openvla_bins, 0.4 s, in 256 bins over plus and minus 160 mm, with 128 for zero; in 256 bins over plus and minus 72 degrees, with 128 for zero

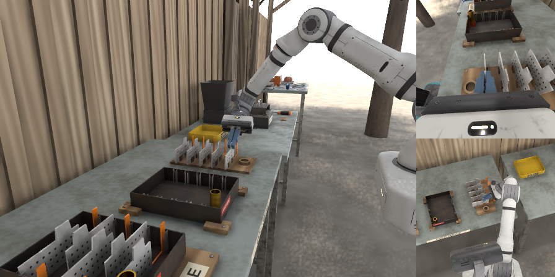R 83 21 988, -27 78 -57, -94 -9 32, 3. Base. Camera 372, 0 -96 -28

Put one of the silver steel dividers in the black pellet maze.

128 99 117 128 128 128 1 128 128 128
